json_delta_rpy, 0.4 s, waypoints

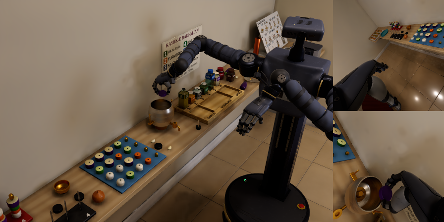R 342 -590 224, -22 -10 -97, 35 -94 1, 39, tips 14 20 124, 24 74 126, 6 74 125, -10 43 56, -22 42 51. L 545 15 367, 0 0 -100, -93 37 0, 96, tips 15 12 123, 21 -106 124, 4 -106 125, -13 -107 122, -28 -104 102. Base. Camera 1718 459 1192, -68 -50 -53, -60 80 1

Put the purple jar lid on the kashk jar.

{"right": {"position": {"x": -39.0, "y": 0.7, "z": -9.5}, "rotation": {"roll": 0.3, "pitch": 0.3, "yaw": -0.1}, "grip": 0.25, "thumb": {"thumb_x": 3.0, "thumb_y": 25.0, "thumb_z": -6.0}, "index": {"index_x": -2.3, "index_y": -13.1, "index_z": -3.5}, "middle": {"middle_x": -0.2, "middle_y": -12.6, "middle_z": -3.9}, "ring": {"ring_x": -0.1, "ring_y": 0.3, "ring_z": -0.2}, "little": {"little_x": 0.4, "little_y": 0.0, "little_z": 0.1}}, "left": {"position": {"x": 0.2, "y": 0.1, "z": 0.0}, "rotation": {"roll": 0.0, "pitch": -0.1, "yaw": 0.1}}}
